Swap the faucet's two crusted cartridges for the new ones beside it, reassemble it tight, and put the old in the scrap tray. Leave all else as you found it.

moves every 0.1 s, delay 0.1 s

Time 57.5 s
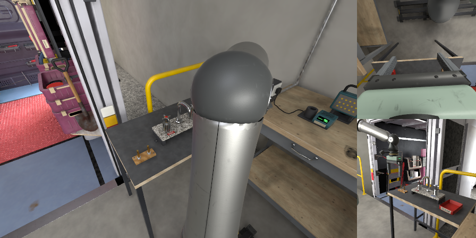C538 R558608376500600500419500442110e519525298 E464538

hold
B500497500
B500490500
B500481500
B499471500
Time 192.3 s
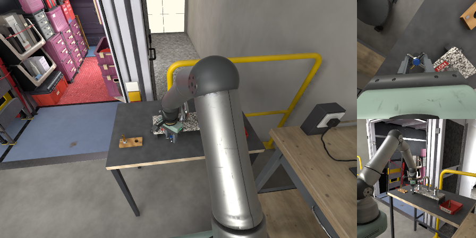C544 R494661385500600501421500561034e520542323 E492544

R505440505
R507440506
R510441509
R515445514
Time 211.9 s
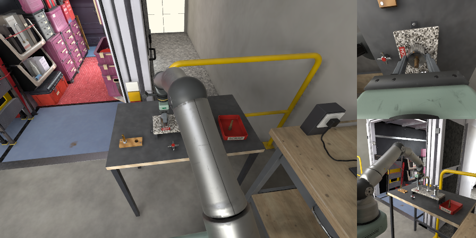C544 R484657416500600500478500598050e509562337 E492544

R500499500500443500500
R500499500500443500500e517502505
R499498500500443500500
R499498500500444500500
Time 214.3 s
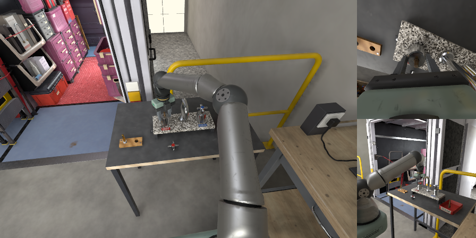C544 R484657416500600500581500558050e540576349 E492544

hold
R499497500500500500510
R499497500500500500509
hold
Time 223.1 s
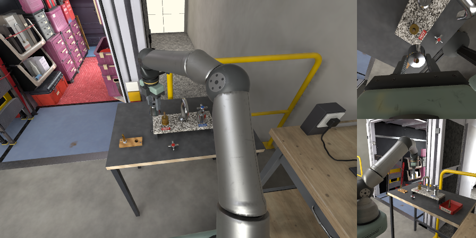C544 R472628402500600500564500423050e530552334 E492544

R471526463500552500500
R473531466500552500500
R476536471500552501500e477499494
R480542476500552501500
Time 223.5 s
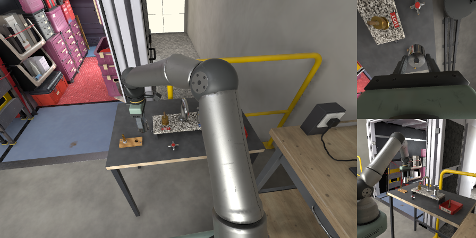C544 R459639386500600500490500401050e520547327 E492544

R485547481499552500500
R489548486499552500500
R494543492500552500500
R498535496501548500500
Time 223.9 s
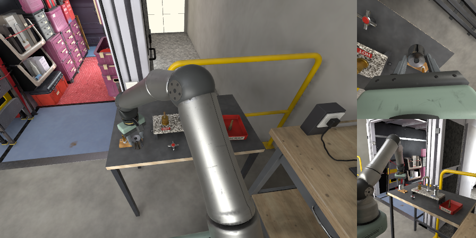C544 R452660377500600499421500439050e508550327 E492544

R499525498500533500500
R500517499500517500500
R501508501
R500502500500501500500
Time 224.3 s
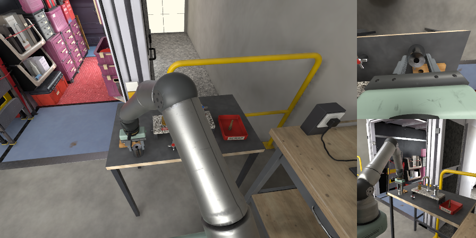C544 R451672376500600500401500486050e500555327 E492544

hold
hold
R500501500500500500516
hold
hold
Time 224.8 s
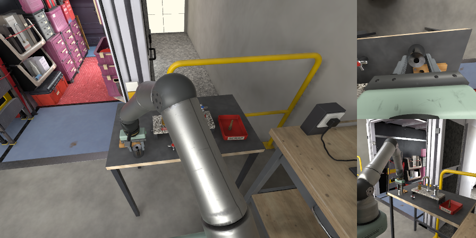C544 R451673376500600500401500487050e500555328 E492544

hold
R500493500500505500500
R500481500500514500500
R502467502500526500500
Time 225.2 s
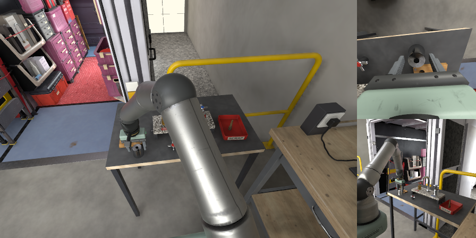C544 R451672376500600500400500490066e500554327 E492544

R505454507500540500500
R511450514500549500484
R518453523500551500500
R525461532500552500500e508493497
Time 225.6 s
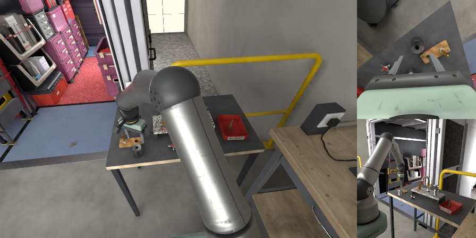C544 R454653379500600500411500546054e501546319 E492544

R530471538500552500500
R534479542500552500500
R535486543500551500500
R535493544500551500500
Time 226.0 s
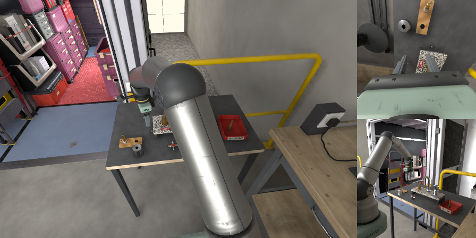C544 R467639395500600500472500596050e503546320 E492544

R535501543500551500500
R528512535500551500500
R519525523501552500500
R510534513501551500500
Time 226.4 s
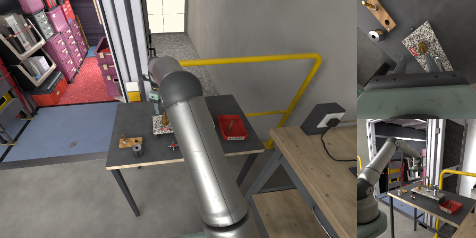C544 R482640413500600499548501588050e503555329 E492544

R503538505500550500500
R500535500500538500500
R500527499501517499500
R500516500501504500500
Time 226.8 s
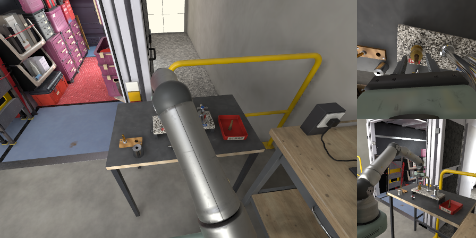C544 R484655416499600499594501535050e498563333 E492544

R500507500500500500500
hold
hold
R500500500
